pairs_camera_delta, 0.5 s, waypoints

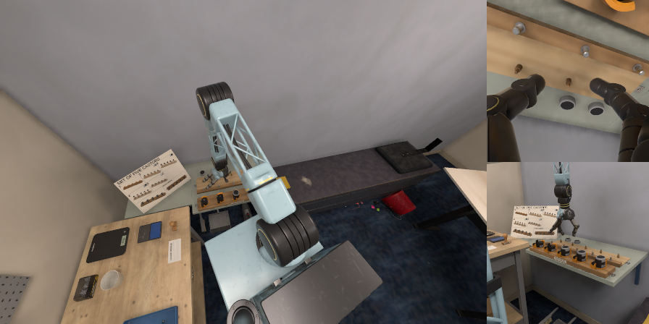R -174 122 1248, -9 46 88, -87 39 -30, 59, tips 0 -43 176, 30 122 159, 0 40 178, -30 122 159. Base. Camera 2048, 0 -61 -79

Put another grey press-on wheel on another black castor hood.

position x=-88 y=-89 z=+115 rotation rx=+0.3 ry=+2.2 rz=+3.3 grip=+1 thumb thumb_x=+0 thumb_y=+0 thumb_z=+0 index index_x=+0 index_y=+3 index_z=-3 middle middle_x=+0 middle_y=+1 middle_z=+0 ring ring_x=+0 ring_y=+3 ring_z=-3 | base forward=+0 left=+0 turn_left=+0.0
